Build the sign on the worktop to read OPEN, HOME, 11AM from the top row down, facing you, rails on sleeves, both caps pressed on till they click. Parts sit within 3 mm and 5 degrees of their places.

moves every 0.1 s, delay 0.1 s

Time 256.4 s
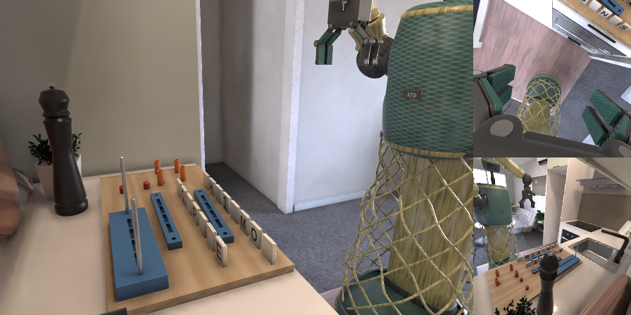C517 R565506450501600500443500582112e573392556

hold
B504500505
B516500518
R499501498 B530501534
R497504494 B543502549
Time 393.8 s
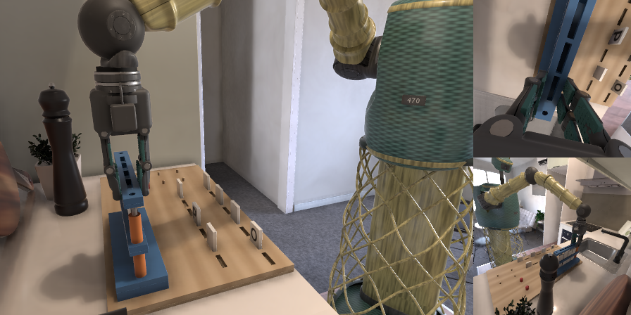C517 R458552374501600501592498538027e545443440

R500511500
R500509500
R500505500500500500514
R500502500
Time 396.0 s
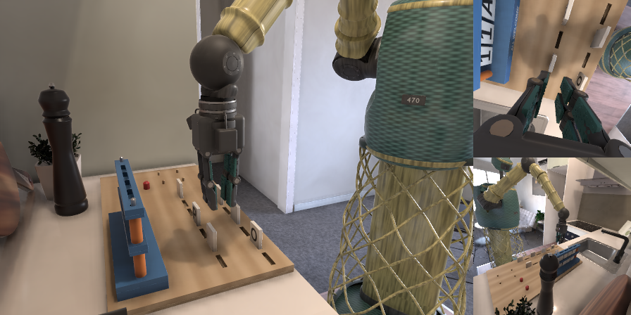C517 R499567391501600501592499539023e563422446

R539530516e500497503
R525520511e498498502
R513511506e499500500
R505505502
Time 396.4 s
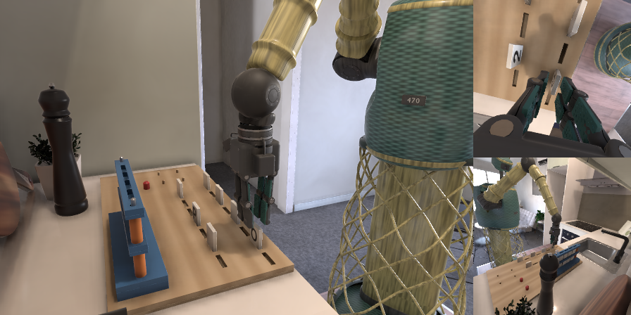C517 R511576396501600501592499539023e564421446

hold
hold
hold
R501504500
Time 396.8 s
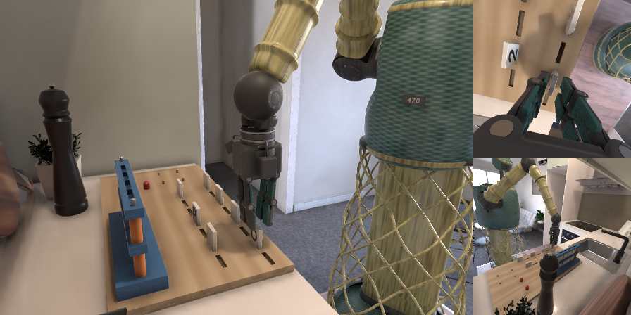C517 R512576397502600501592498539023e564421446

R502508500
R501512500
R500513500
R500511500
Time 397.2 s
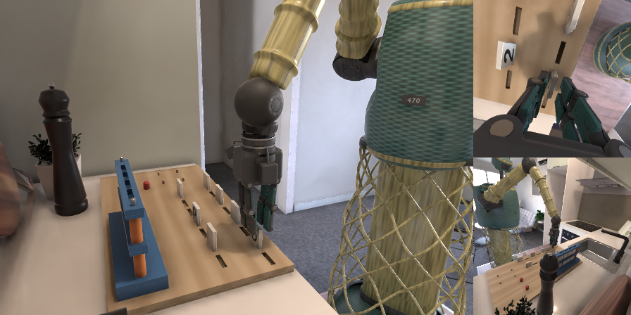C517 R512581397502600501592498539023e562424444

R500507500500500501500
R500504499
hold
R500500500
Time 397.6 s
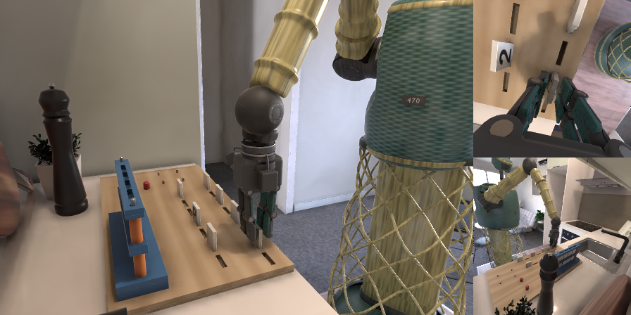C517 R512583396501600501592499539023e562426443

R500500501500500500477
hold
hold
hold
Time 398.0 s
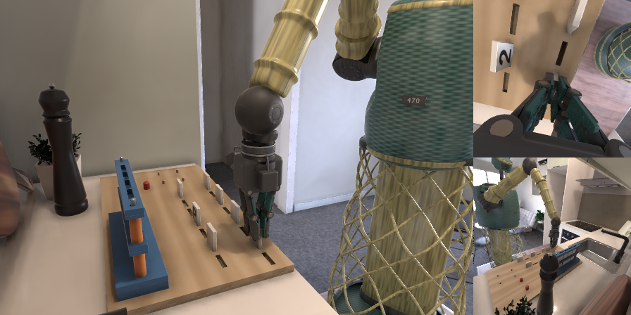C517 R512583397501600501592499539007e562425443

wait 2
R500497500
R500492499
R500481499500499500500
R498471499500495500500
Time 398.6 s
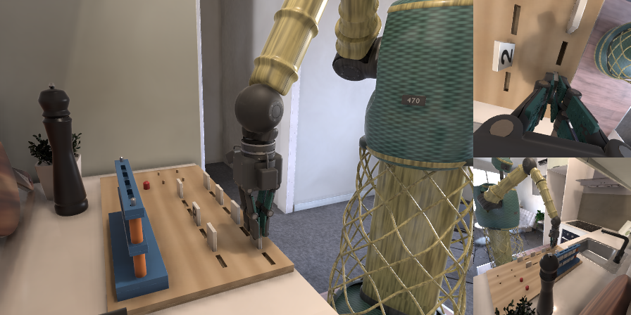C517 R512580396501600501592499539007e564423445

R492463497500486500500
R485460495500475499500e484479525
R477459491500463499500e472482531
R471460490500454499500e465487532
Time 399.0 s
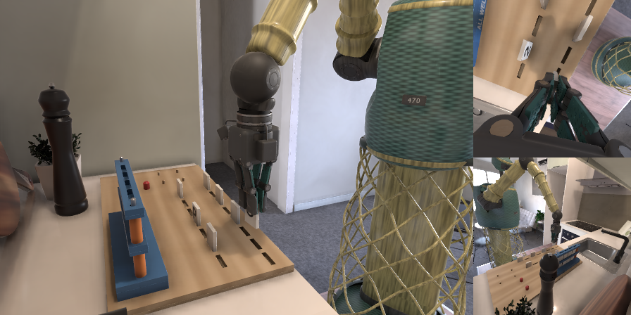C517 R507564394501600501578499563007e559414455

R469459488500450500500e462490533
R469459488500450500500
R470461488500449500500
R470465488500449500500
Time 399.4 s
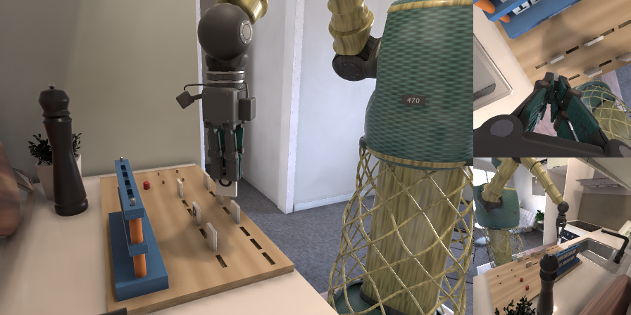C517 R494546389501600501515499599007e542412468

R470474488500449500500
R470484488499449500500
R470494487499449500500
R471500487500450500500
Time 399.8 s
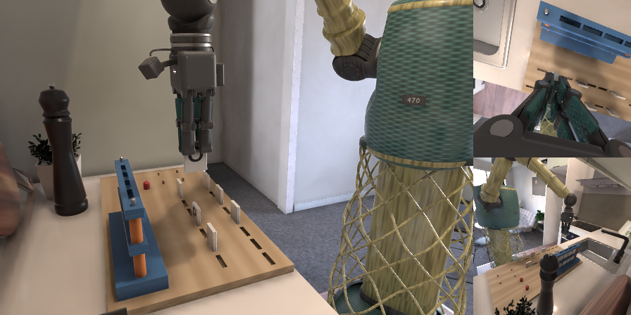C517 R481536384501600501443500582007e526418477

R471502487500449500500e463532508
R472501487500448500500
R471500488499449500500
R473501489499451500500
